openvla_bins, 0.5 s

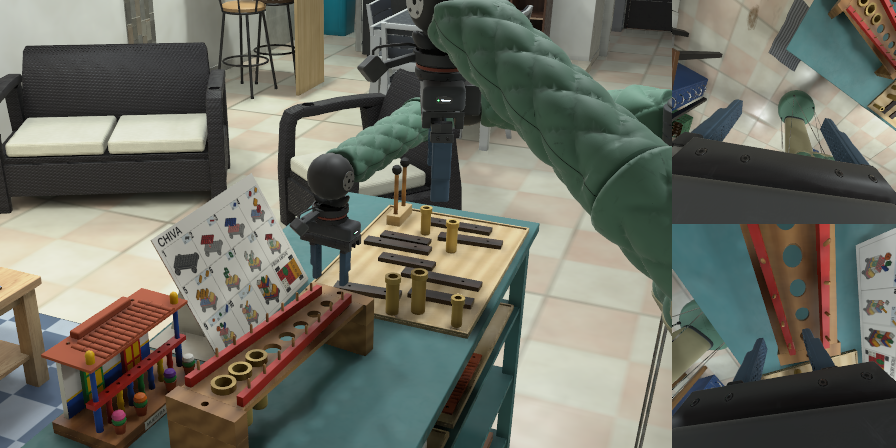R -11 101 1685, 0 91 41, -86 -21 46, 51. L 124 -63 1043, 0 91 41, 7 -41 91, 110. Base. Camera 1003, 0 -91 -41

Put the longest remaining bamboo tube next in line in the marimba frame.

190 106 197 128 128 128 118 128 127 129 128 128 128 255 128 128 128
